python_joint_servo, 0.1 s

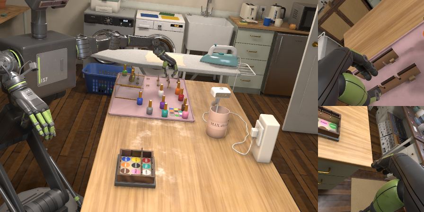R joints 144 86 -123 131 84 -73 39, 385 -311 1058, 1 0 -100, 99 15 1, 96, tips 15 -12 123, 21 106 124, 4 106 125, -13 107 122, -28 104 102. L joints 105 106 -110 40 119 -49 -43, 182 859 911, 8 4 -100, -82 -57 -9, 22, tips 15 -28 124, 24 -66 125, 6 -65 125, -10 -41 66, -21 -39 60. Torso joints 398. Base. Camera 1207 -950 1626, -47 78 -41, 83 55 11
right.servo_j([2.507, 1.497, -2.150, 2.288, 1.458, -1.275, 0.672])
right.gripper.move(0.096)
right.move_thumb(0.015, -0.012, 0.123)
right.move_index(0.021, 0.106, 0.124)
right.move_middle(0.004, 0.106, 0.125)
right.move_ring(-0.013, 0.107, 0.122)
right.move_little(-0.028, 0.104, 0.102)
left.servo_j([1.829, 1.854, -1.921, 0.694, 2.085, -0.857, -0.750])
left.gripper.move(0.022)
left.move_thumb(0.015, -0.028, 0.124)
left.move_index(0.024, -0.066, 0.125)
left.move_middle(0.006, -0.065, 0.125)
left.move_ring(-0.010, -0.041, 0.066)
left.move_little(-0.021, -0.039, 0.060)
torso.move(0.398)
base.move(0.000, 0.000, 0.000)

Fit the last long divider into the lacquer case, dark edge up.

left.servo_j([1.834, 1.852, -1.930, 0.691, 2.089, -0.854, -0.752])
left.move_thumb(0.015, -0.029, 0.124)
left.move_index(0.024, -0.065, 0.125)
